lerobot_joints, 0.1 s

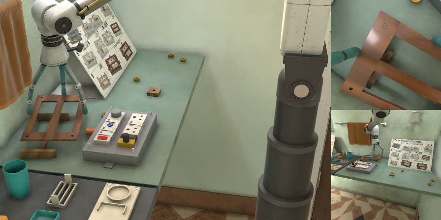R joints 74 21 -99 63 79 -71 -56, 688 -158 62, 2 -5 -100, -22 97 -5, 149, tips 0 -55 200, 79 45 200, -85 48 198. Torso joints 519. Base. Camera 88 1057 779, 19 -85 -49, -98 -21 -1
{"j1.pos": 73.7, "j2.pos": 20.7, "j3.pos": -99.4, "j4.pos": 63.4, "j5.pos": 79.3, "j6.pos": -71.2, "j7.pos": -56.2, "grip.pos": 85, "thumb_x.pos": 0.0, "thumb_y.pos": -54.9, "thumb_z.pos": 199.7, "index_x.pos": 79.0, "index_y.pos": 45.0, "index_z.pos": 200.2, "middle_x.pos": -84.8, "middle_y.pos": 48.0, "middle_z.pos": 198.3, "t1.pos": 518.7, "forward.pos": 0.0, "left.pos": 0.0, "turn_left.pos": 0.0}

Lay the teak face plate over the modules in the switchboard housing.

{"j1.pos": 75.5, "j2.pos": 27.8, "j3.pos": -99.1, "j4.pos": 75.4, "j5.pos": 80.4, "j6.pos": -72.0, "j7.pos": -52.3, "grip.pos": 77, "thumb_x.pos": 0.0, "thumb_y.pos": -49.9, "thumb_z.pos": 199.7, "index_x.pos": 59.9, "index_y.pos": 38.8, "index_z.pos": 204.3, "middle_x.pos": -66.8, "middle_y.pos": 41.9, "middle_z.pos": 203.5, "t1.pos": 518.4, "forward.pos": 0.0, "left.pos": -0.1, "turn_left.pos": 0.0}
